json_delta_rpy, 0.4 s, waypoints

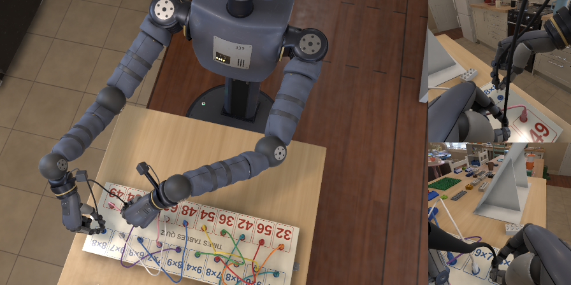R 740 -206 105, -4 57 -82, 99 10 2, 0, tips 14 37 125, 16 58 125, 7 45 63, -10 43 56, -22 42 51. L 663 -153 100, -17 -54 -83, -94 33 -2, 1, tips 14 -35 125, 16 -57 127, 7 -45 65, -10 -42 59, -22 -41 53. Base. Camera 842 189 1291, -35 -13 -93, -31 95 -1

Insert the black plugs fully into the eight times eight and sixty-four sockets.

{"right": {"position": {"x": 7.9, "y": -12.9, "z": -24.7}, "rotation": {"roll": 1.1, "pitch": 1.3, "yaw": -1.7}, "thumb": {"thumb_x": 1.5, "thumb_y": 9.0, "thumb_z": -2.5}, "index": {"index_x": 1.5, "index_y": -8.0, "index_z": -2.5}, "middle": {"middle_x": -0.1, "middle_y": -0.1, "middle_z": 0.6}, "ring": {"ring_x": -0.2, "ring_y": 0.2, "ring_z": 0.4}, "little": {"little_x": 0.5, "little_y": 0.1, "little_z": 0.2}}, "left": {"position": {"x": 2.1, "y": -0.4, "z": -20.4}, "rotation": {"roll": -1.1, "pitch": 1.3, "yaw": 1.2}, "grip": 0.00, "thumb": {"thumb_x": 1.0, "thumb_y": -9.1, "thumb_z": -2.4}, "index": {"index_x": 1.3, "index_y": 9.5, "index_z": -3.0}, "middle": {"middle_x": 0.0, "middle_y": 0.0, "middle_z": 0.1}, "little": {"little_x": 1.0, "little_y": 0.8, "little_z": -0.2}}}
